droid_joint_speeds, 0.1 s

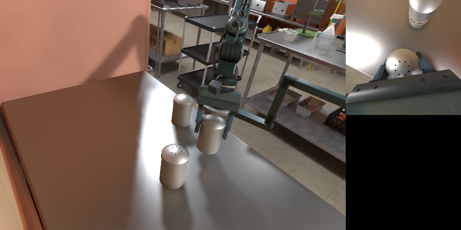R joints -19 7 118 -1 35 -2, 395 139 91, 32 12 -94, 37 -93 0, 68. Camera 892 314 496, -69 -43 -58, -58 81 10

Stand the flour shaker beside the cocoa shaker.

[0.57, 0.27, -0.52, -0.28, 0.30, -0.36, 0.47]
